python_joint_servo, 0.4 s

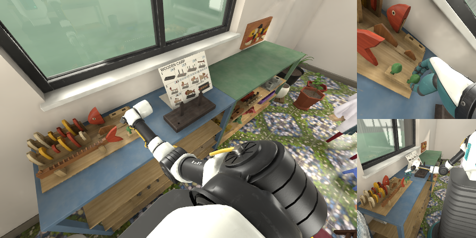R joints 30 1 67 -2 -60 5, 611 -248 72, 0 0 -100, 100 -8 0, 20, tips 15 29 124, 24 65 125, 6 63 125, -9 40 60, -20 38 55. Torso joints 440. Base. Head -43 49. Camera 50 -56 740, 48 -45 -76, -68 -73 0
arm.servo_j([0.519, 0.021, 1.170, -0.030, -1.041, 0.081])
arm.gripper.move(0.020)
arm.move_thumb(0.015, 0.029, 0.124)
arm.move_index(0.024, 0.065, 0.125)
arm.move_middle(0.006, 0.063, 0.125)
arm.move_ring(-0.009, 0.040, 0.060)
arm.move_little(-0.020, 0.038, 0.055)
torso.move(0.440)
base.move(0.000, 0.000, 0.000)
head.move(-0.750, 0.855)

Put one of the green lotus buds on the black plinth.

arm.servo_j([0.537, 0.053, 1.322, 0.024, -1.208, 0.040])
arm.gripper.move(0.005)
arm.move_thumb(0.016, 0.039, 0.122)
arm.move_index(0.023, 0.061, 0.124)
arm.move_middle(0.006, 0.058, 0.123)
arm.move_ring(-0.010, 0.040, 0.060)
